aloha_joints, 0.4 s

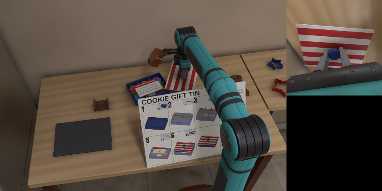R joints -14 -2 102 -1 80 -80, 621 134 78, 0 -1 -100, -100 -7 0, 31. Base. Camera -372 266 1088, 65 4 -76, 2 -100 -3
[-0.239, -0.032, 1.779, -0.009, 1.395, -1.397, 0.28, 0.000, 0.000, 0.000]

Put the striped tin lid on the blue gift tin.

[-0.461, -0.011, 1.763, -0.001, 1.387, -0.510, 0.00, 0.000, 0.000, 0.000]
